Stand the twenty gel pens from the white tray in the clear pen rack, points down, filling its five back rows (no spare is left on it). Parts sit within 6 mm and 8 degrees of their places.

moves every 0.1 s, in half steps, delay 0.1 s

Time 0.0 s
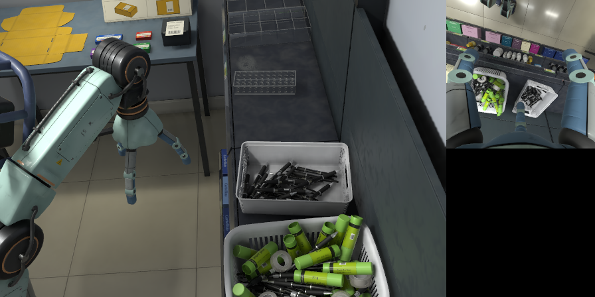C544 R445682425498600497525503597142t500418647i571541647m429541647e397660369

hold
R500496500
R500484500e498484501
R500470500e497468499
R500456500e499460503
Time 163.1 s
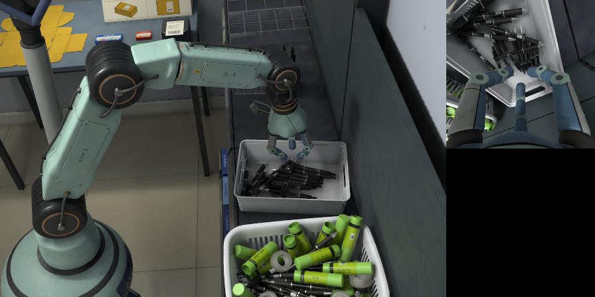C544 R523722473511599502581490558028t500478647i519511647m481511647e436639447

R498496514487390505500
R498496514487390505500
R498494514489390505500
R499494512491390505500
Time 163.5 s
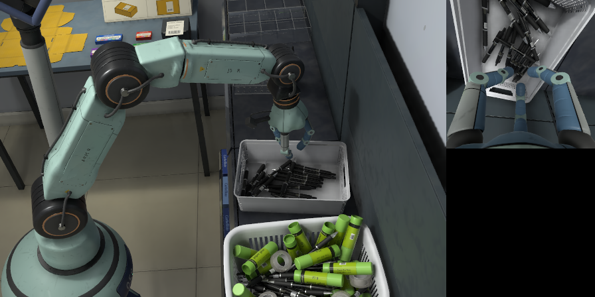C544 R523721476506600501512498599028t500478647i519511647m481511647e438641448

R499496512493390505500
R498496514494390503500
R498494514496392504500
R499494512495404506500
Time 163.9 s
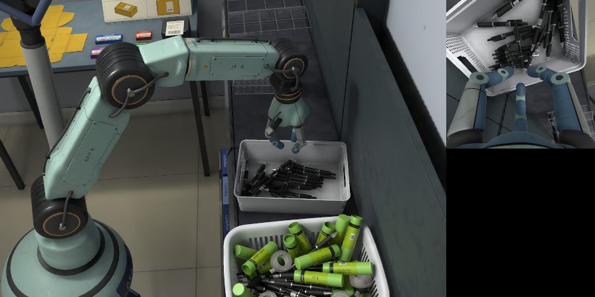C544 R522720479503600501435501576028t500478647i519511647m481511647e440642450

R497496508495418506500
R499498506498440502500
R500498504500464502500
R500500502500482502500
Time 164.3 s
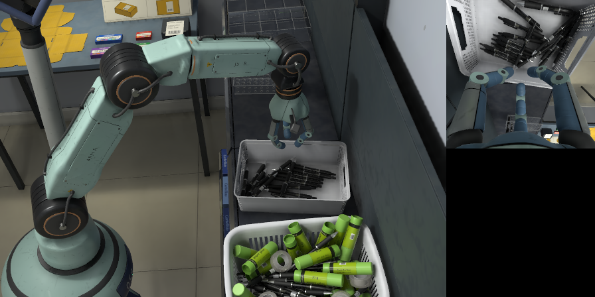C544 R522719480500600500408500539028t500478647i519511647m481511647e441643451

hold
R500500500
hold
Rt500494500i505503500m495503500
Rt500485500i514508500m486508500
Rt500478500i522513500m479512500
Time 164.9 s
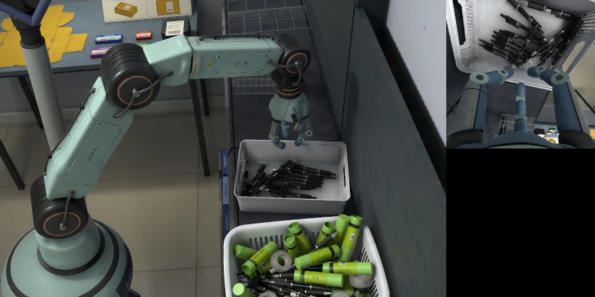C544 R522719481500600500407500537033t500475647i521512647m479512647e442644451

Rt500470501i530517501m471516501
Rt500462501i530517501m468518502
Rt500462499i529517500m471517500
Rm481511499
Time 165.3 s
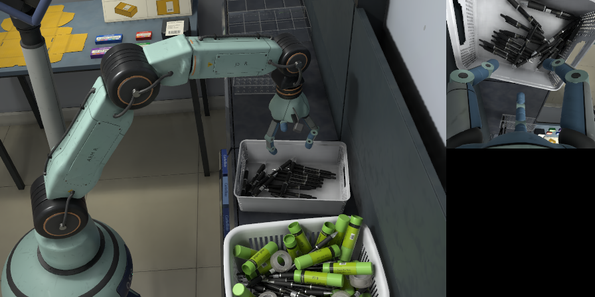C544 R522719481500600500407500537108t500437649i553530649m447531649e442644451

Rt500488498i510506499m489507498
Ri507504498m493504498
hold
R500502498t500507500i498499499m503498499
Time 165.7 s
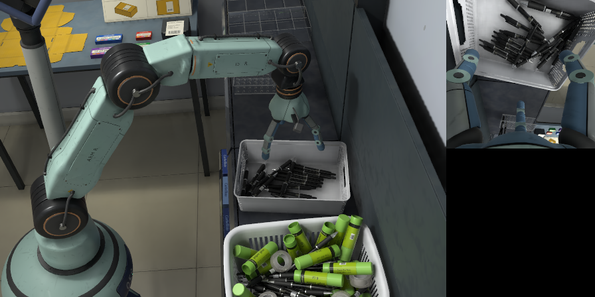C544 R522719481500600500407500537142t500419647i569540647m431540647e442644451

R499506492496500498500t500509500m504498500
R498512484490500497500t500507500m504498500
R495518473484498498500t500503500i496498500m504498500
R496522465480498498500t500498501i498499501m502499501
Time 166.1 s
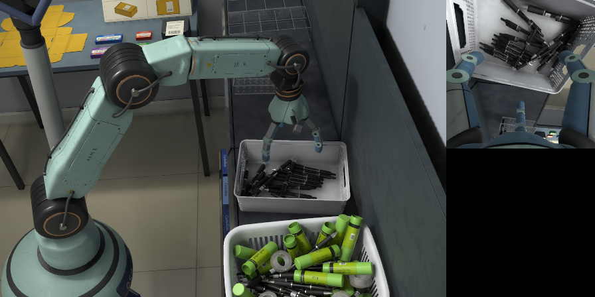C544 R521721478501600495407503537133t500427647i565538647m435538647e441643451

R497520470482498496500t500503501i493496502m507496502
R498516480486498496500t500499500i498499500m501499500
R497516490t500504501i494496501m506496501
R498524498t500499499i503502499m497502499
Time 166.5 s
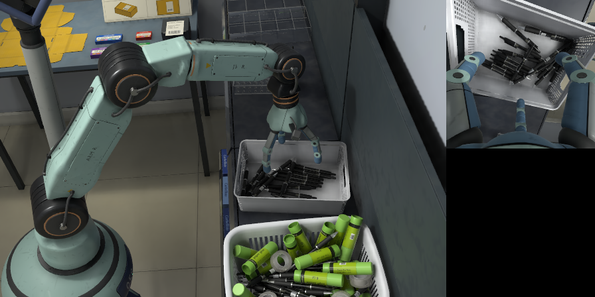C544 R521725472503599483407509535126t500427647i561535648m439535648e441643451

R500538500t500503500i498499500m502499500
R502550500t500499499i502501499m498501499
R500554500t500503500i495497500m504498500
R498552500t500499499i502501499m498501499
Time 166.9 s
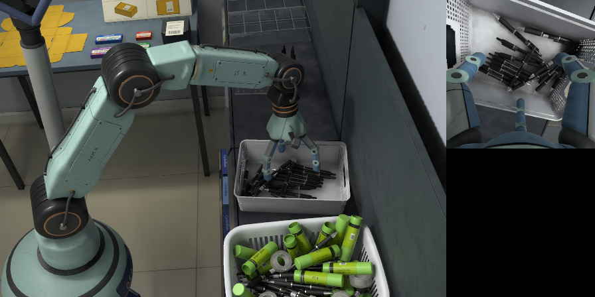C544 R521734472503598483407509535124t500429647i560535647m440535648e443645452

R500540500
R502528498i504502499
R505516492t500499500
R508506487
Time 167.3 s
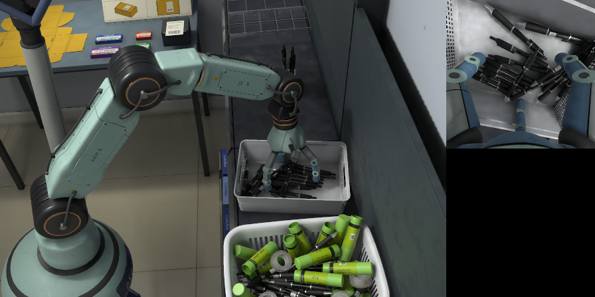C544 R521742471503598483407509535126t500428646i561536647m439536647e445647453

R512500483
R512496481
R510490487
R505484494
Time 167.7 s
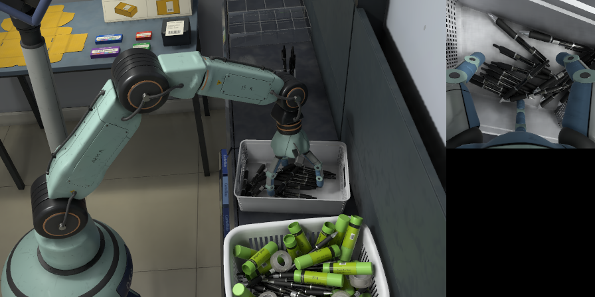C544 R523742468503599483407509535127t500428647i562536646m438536647e446647451

R502484498
R500488500
hold
hold
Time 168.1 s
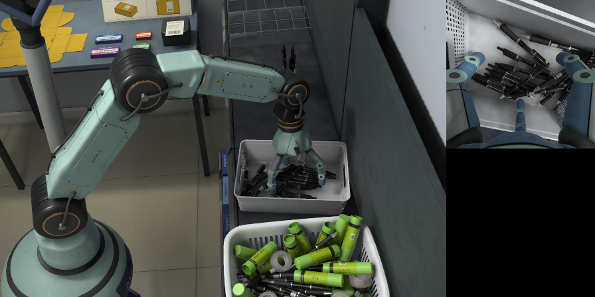C544 R524739467503599483407509535127t500428647i562536646m438536647e445647451

Rt500502500i498499500m501500500
R500500500t500514500i489494500m510494500
R500498500t500513500
R500494500i489494500m510494500
R500492500t500504500i489494500m510494500
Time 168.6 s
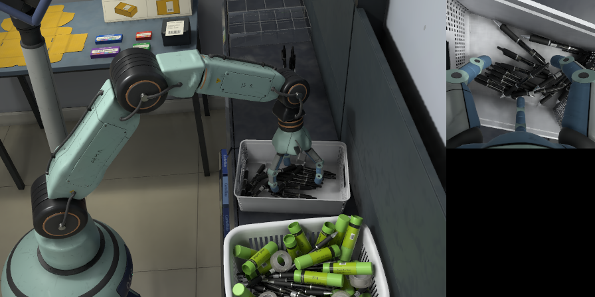C544 R524738467503598483407509535104t500440647i552530646m448530647e445646451

R500490500t500503500i489494500m510494500
R500488500t500504500i489494500m510494500
R500484500t500507500i490494500m510494500
R500480500t500509500i490494500m510494500
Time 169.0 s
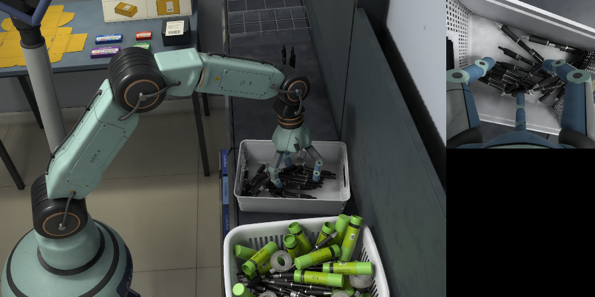C544 R524736467503599483407509535083t500445647i540523646m459524647e444646451

R500474500t500509500i490494500m510494500
R500470500t500510500i490494500m511494500
R500470502500502500500t500512500i490494500m511494500
R500472502500506500500t500512500i490494500m511494500
